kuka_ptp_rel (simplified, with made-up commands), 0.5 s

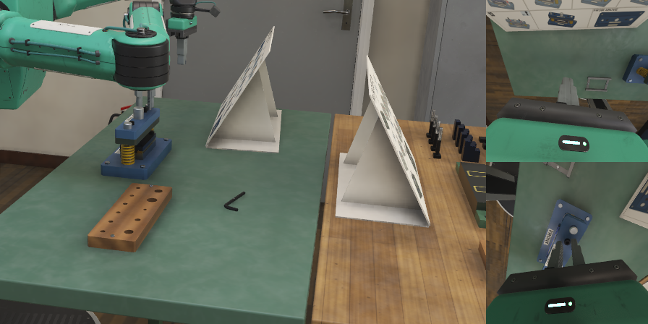R joints 89 26 -85 124 -88 94 164, 410 -38 134, 0 -1 -100, 91 41 0, 18. L joints 100 59 -90 121 99 -94 46, 481 264 181, 0 0 -100, -29 -96 0, 0. Torso joints 621. Base. Camera 589 -1694 582, 4 94 -34, 100 -2 5

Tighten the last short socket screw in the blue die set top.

R: PTP_REL {A1 -0.15, A2 -0.13, A3 0.81, A4 0.01, A5 0.14, A6 0.80, A7 -56.67}
L: PTP_REL {A1 -0.09, A2 0.00, A3 -0.06, A4 0.01, A5 -0.11, A6 0.09, A7 0.00}
SET_torso({t1 1.0})
